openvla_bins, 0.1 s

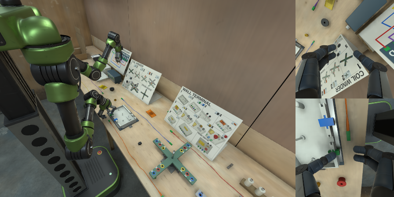R -308 135 1042, 1 78 63, -80 38 -46, 37, tips 0 -28 130, 12 26 130, -12 27 130. L -270 -372 1285, -2 79 62, 20 -60 77, 43, tips 0 30 146, 12 -30 147, -12 -30 147. Base. Camera 780, 2 -79 -61

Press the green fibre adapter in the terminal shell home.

128 123 125 128 128 128 76 128 128 128 128 128 128 128 128 128 128 128 128 128 128 128 89 128 128 128 128 128 128 128 128 128 128 128 128
